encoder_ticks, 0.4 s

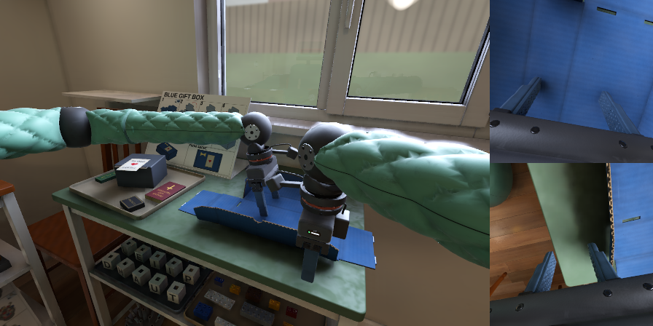R joints 99 67 -101 122 90 -85 -43, 646 -341 802, 2 1 -100, 99 13 2, 50. L joints 84 14 -85 84 87 -78 -14, 824 -175 777, 3 -26 -97, -99 -12 0, 89. Torso joints 467. Base. Camera 305 -401 1121, 80 48 -37, 52 -85 2
3178,2806,900,3434,3078,1082,1564,50,3004,2206,1080,3001,3039,1163,1887,89,467,0,0,2048

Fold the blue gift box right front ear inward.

3172,2786,897,3366,3087,1077,1516,55,2998,2206,1077,3000,3037,1168,1879,90,464,0,0,2048
